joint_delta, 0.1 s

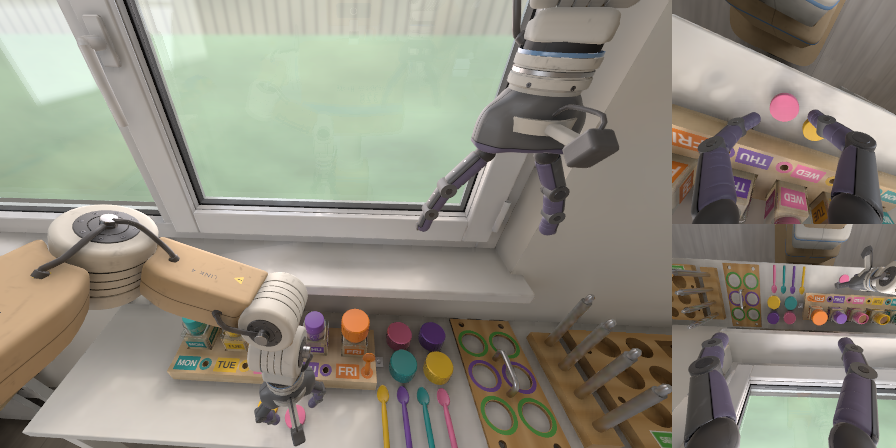R joints 146 9 -118 83 -84 56 63, 375 -165 446, 0 0 -100, 0 100 0, 126, tips 0 -74 146, 0 74 147. L joints 84 4 -114 100 -67 -12 121, 297 94 42, 0 1 -100, -42 91 0, 55, tips 0 36 146, 0 -36 146. Torso joints 524. Base. Camera 106 4 646, 79 4 -61, 5 -100 0

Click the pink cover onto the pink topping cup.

L491499495495505493495501t500501500i500499500 B500500500
